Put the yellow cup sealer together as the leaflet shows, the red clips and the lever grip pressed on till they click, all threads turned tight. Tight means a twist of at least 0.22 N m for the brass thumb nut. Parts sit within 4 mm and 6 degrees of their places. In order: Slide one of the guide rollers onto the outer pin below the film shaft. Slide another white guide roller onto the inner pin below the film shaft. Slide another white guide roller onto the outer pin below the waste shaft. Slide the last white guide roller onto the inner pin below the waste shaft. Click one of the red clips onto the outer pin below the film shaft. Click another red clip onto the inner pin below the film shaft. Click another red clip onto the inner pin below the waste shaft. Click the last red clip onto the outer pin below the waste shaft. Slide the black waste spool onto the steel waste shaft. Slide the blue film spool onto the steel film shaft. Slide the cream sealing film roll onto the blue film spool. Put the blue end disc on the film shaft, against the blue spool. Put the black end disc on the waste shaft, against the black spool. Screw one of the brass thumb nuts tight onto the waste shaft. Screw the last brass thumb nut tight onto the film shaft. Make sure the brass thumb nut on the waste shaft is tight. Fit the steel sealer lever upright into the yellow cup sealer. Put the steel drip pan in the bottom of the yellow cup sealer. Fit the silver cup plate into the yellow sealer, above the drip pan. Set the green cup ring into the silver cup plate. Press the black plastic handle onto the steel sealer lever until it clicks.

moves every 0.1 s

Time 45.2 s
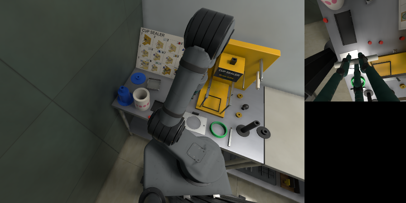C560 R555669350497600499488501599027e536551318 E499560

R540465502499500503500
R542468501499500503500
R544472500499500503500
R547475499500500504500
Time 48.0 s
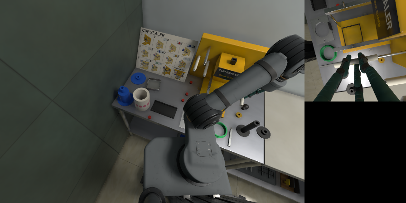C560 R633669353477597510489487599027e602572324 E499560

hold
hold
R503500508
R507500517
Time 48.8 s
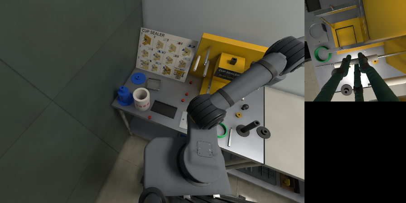C560 R637669363477597510489487599027e606576329 E499560

R502500505
R501500502
hold
R500498499500500500476
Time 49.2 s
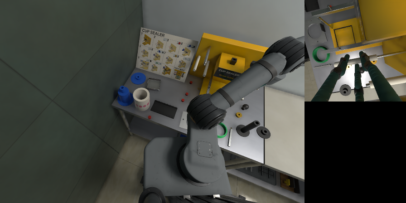C560 R638669364478597510489487598038e606577330 E499560

R500488493
R500480485502499499500
R497485481506495496500
R493494480509490494500
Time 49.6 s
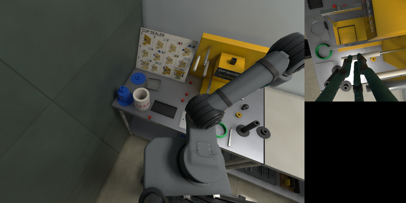C560 R637663358481597515483481597015e603570325 E499560

R491500481511488493500
R491501481511489493500
R491501480511489493500
R491501480511488492500
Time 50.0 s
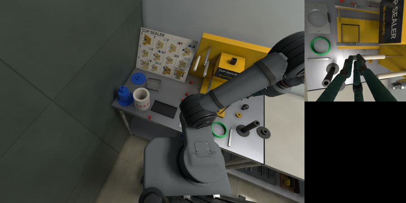C560 R633663349489595530464468588014e594564315 E499560

R491501480510488492500
R491502481510489493500
R493508484509491494500
R495515488507492495500e499508486
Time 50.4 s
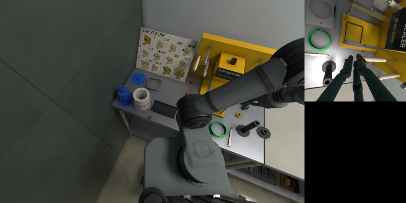C560 R630666341494591542448461576014e590561306 E499560

R498516497504495497500
R502513506
R506507514
R509502520
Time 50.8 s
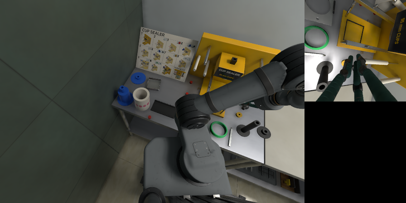C560 R631670345494590544445460574014e592565306 E499560

R511500525
R512499528
R512499529
R512499529
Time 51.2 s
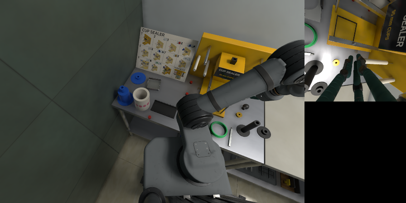C560 R636669357493590543445460574014e595568312 E499560

R510499524
R508500519
R506500514
R504500511
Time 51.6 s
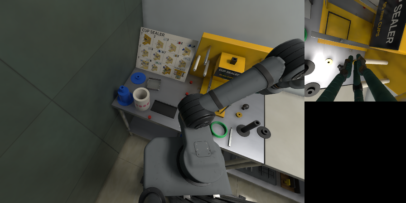C560 R639669365493590543445461574014e598570317 E499560

hold
hold
R501499500
hold
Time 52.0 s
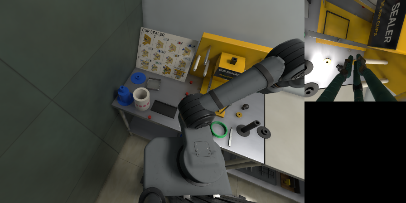C560 R640669366494590544445460574014e598571318 E499560

R500500500
R500500500500500500510
R499500497
R497499494
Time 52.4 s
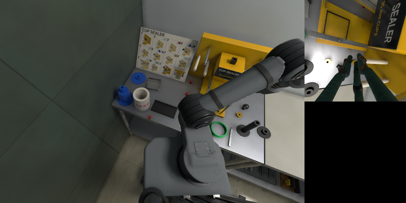C560 R640669365494590544445460574023e598570318 E499560

R494495488
R489490481500499500512
R481481475499498500500
R473474472497497501500
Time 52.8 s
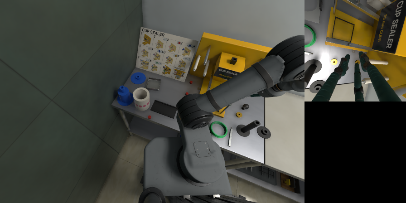C560 R633663356494590543444461573036e593565313 E499560

R466472472496495501500
R462473475495494501500
R458474478494494501500
R455476480493493501500
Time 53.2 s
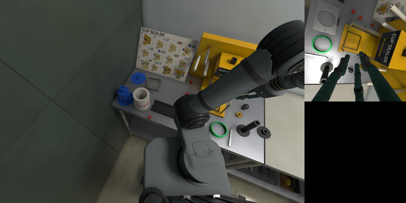C560 R616651345491593536438466571036e577553308 E499560

R452480483492491500500
R450484486491491499500
R448490491491490499500
R447497497491489498500
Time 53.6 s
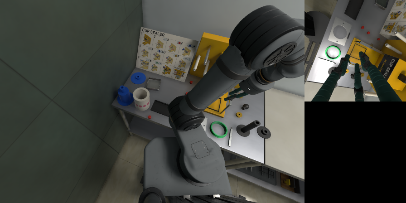C560 R595645340490597524428476565036e557546306 E499560

R450508507491489497500
R455517516491489496500
R462525524493490495500
R470531529494491494500
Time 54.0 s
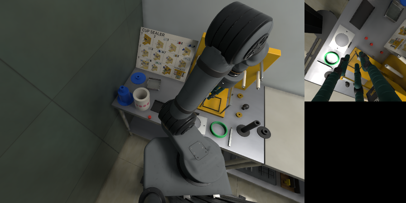C560 R576654348494599511417489555036e545545309 E499560

R476535532496492495500
R481536534497492495500
R485537535498493495500
R488537536499494495500
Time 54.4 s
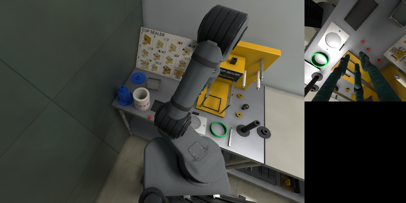C560 R568670362501600504411499546036e545553324 E499560

R491538537500495496500e499529535
R494538537500496496500
R498539537501496496500
R500538536501496497500
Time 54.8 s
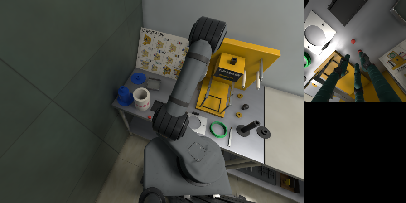C560 R566687378506600503408504540036e545567340 E499560

R502534526501498498500
R503529515501499498500
R503520506
R502511502
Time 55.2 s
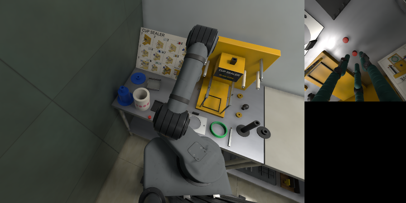C560 R566698384508600503408506538036e546578349 E499560

R502505500
hold
hold
hold
R500509499
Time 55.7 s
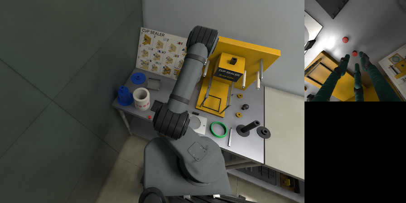C560 R566699384508600504408506538036e546579349 E499560

R499517498500500501500
R500520498
R501517500
R501513501
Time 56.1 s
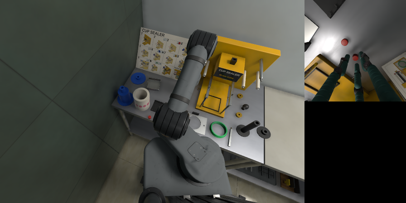C560 R566707384507600504408505538036e548584351 E499560

R500509500
R500505500
hold
hold
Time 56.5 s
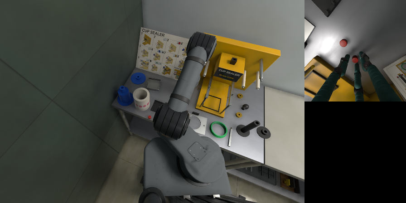C560 R566709384507600504408505538036e548586352 E499560

R500500500500500500464
hold
hold
hold
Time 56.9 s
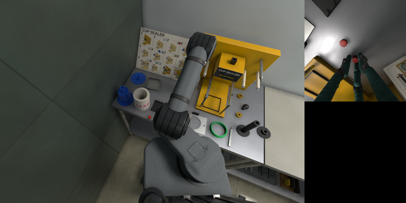C560 R566709384507600504408505538021e548586352 E499560

hold
hold
hold
hold
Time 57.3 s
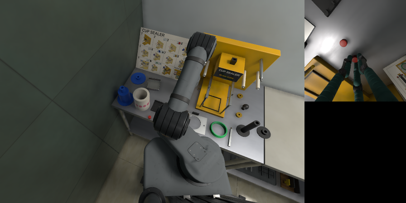C560 R566709384507600504408505538020e548586352 E499560

hold
hold
R499485499
R496469497
R485462490498502504500
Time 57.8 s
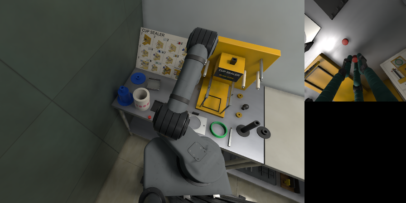C560 R565701383507600504408505539020e547581350 E499560

R474463483495505508500
R464469479494506511500
R457475475493507513500
R454478475493508515500
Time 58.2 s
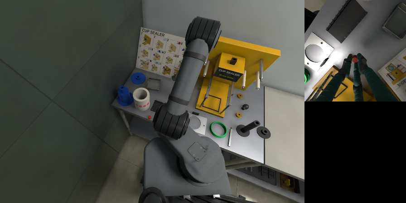C560 R549688373491599496412494547020e543569344 E499560

R452479478493508516500e492489488
R451479481494508517500
R450479483495508517500
R450477487496509517500
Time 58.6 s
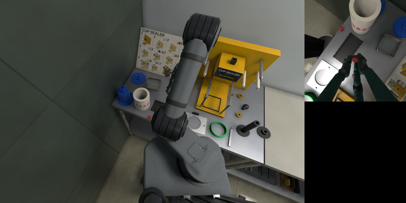C560 R528678365467594492422478559020e539564338 E499560

R450476491497509518500
R451475495498509518500
R453474498499510517500
R457474502500510517500
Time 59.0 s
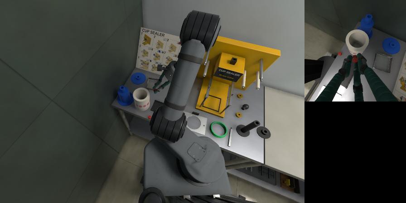C560 R507667363445583496438462569020e536560334 E499560

R459473506501511517500
R463474510502511516500
R467474513503511516500
R470475515504512515500
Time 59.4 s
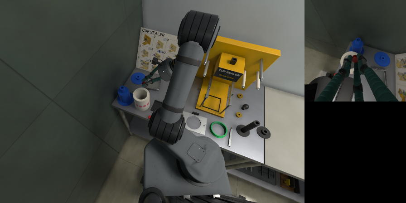C560 R492656368427568510461447576020e534558330 E499560

R475476518505513514500
R480477520506513513500
R485479522506514512500
R490481523507514511500
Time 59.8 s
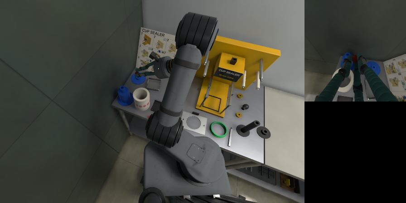C560 R483646377420552530487436576020e532558327 E499560

R494482523507514510500
R499484524507515508500
R504487524508516507500
R509490523508516506500
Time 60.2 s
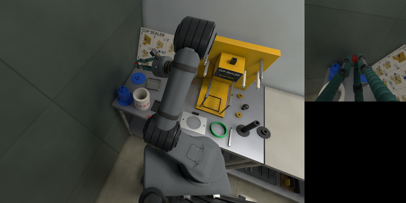C560 R484640387424537553512428568020e531559325 E499560

R514492523508516505500
R519494522507517504500
R522496520507517503500
R525499517507517502500
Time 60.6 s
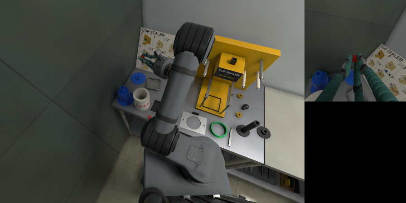C560 R492637396438526574532422554020e531562325 E499560

R529501515507518501500
R533503513507518499500
R535506511506518498500e500513497
R537508507505518498500
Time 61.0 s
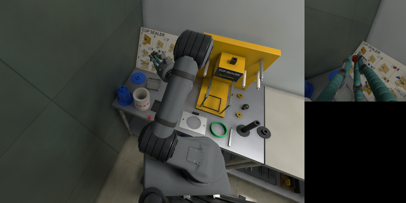C560 R507639402461519590543417536020e531567324 E499560

R538509504505518497500
R540511501504518496500
R543514498504518496500
R543515494503518495500
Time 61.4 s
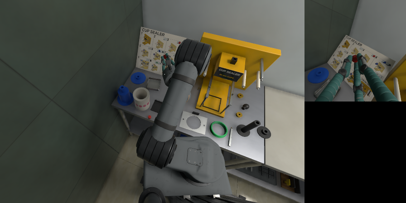C560 R525644402487514598545413518020e533574325 E499560

R543516492503518494500
R543517488502518494500
R544519485501518494500
R544521482501518493500
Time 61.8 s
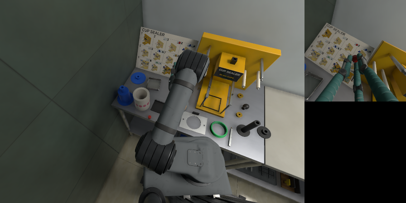C560 R544651396514511598540408504020e535584326 E499560

R542522480500517493500
R540524477500517493500
R539525478499516493500e501531499
R532520489499513494500
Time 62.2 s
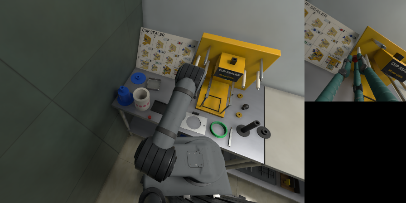C560 R562662387538507592529404496020e537598325 E499560

R523512502499508497500
R514506509499504499500
R506502509
hold
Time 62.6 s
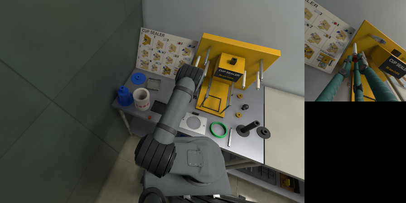C560 R567665390544507590527404495020e538601328 E499560

R500499501
R499500501
hold
R500500501
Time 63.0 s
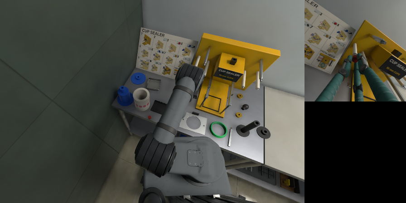C560 R567665390543508590527404495020e538601329 E499560

R501500503501499500500
R502500507501498500500
R504501508
R503500507
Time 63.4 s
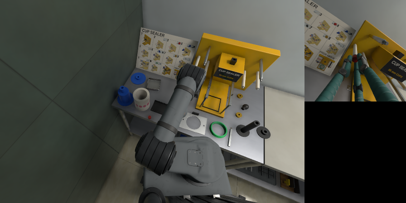C560 R568665393542507591527404495020e540602329 E499560

R501500504
hold
hold
hold
R501500504
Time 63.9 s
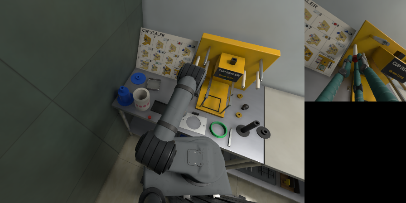C560 R568665393542507591527404495020e540602330 E499560

R503500507
R504500508
R504500510
R504500511
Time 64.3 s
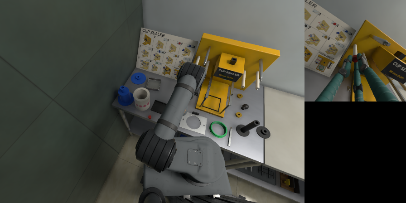C560 R569665396542507590527404495020e541601332 E499560

hold
hold
R502500506
R501500502
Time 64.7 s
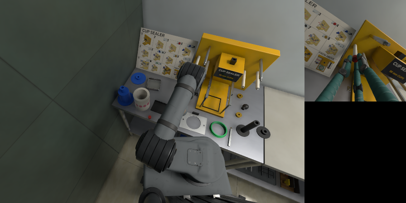C560 R569665395542507591527404495019e540601331 E499560

R500500500
R499500499
hold
hold
R499500498500499499511
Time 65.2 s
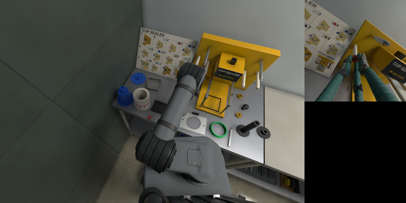C560 R569665394542507590527404495019e540601330 E499560

hold
hold
hold
hold
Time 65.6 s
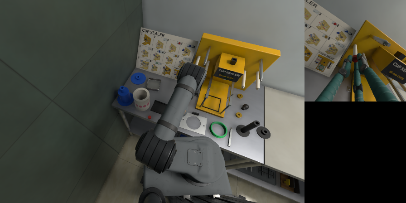C560 R569665394542507591527404495020e540601330 E499560

hold
hold
hold
R495500494500499500505
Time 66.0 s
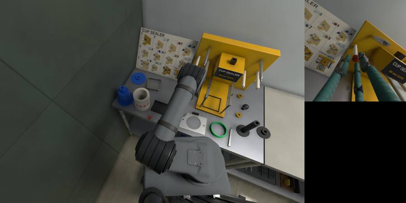C560 R568665393541507591527404495032e540602330 E499560

R486499482500498501500
R473497483500493501500
R459494499500487501500
R452493512499483502500
